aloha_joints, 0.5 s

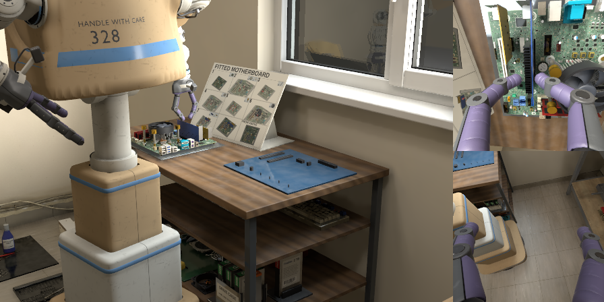R joints 24 89 -24 117 -52 34 153, 322 -312 370, 19 74 -65, 93 -35 -12, 126, tips 0 -74 146, 0 74 147. L joints -65 17 93 35 -73 -18 39, -340 564 111, 2 8 -100, -14 -99 -8, 17, tips 0 17 146, 0 -16 146. Torso joints 626. Base. Camera 1281 -862 651, -67 68 -30, 71 70 -1
[-1.135, 0.288, 1.625, 0.611, -1.271, -0.314, 0.682, 0.13, 0.000, 0.017, 0.146, 0.000, -0.016, 0.146, 0.418, 1.561, -0.413, 2.048, -0.913, 0.593, 2.671, 1.00, 0.000, -0.074, 0.146, 0.000, 0.074, 0.147, 0.626, 0.000, 0.000, 0.000]

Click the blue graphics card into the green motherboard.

[-1.129, 0.179, 1.670, 0.862, -1.298, -0.392, 0.796, 0.43, 0.000, 0.039, 0.146, 0.000, -0.038, 0.146, 0.418, 1.561, -0.413, 2.047, -0.913, 0.593, 2.671, 1.00, 0.000, -0.074, 0.146, 0.000, 0.074, 0.147, 0.626, 0.000, 0.000, 0.000]
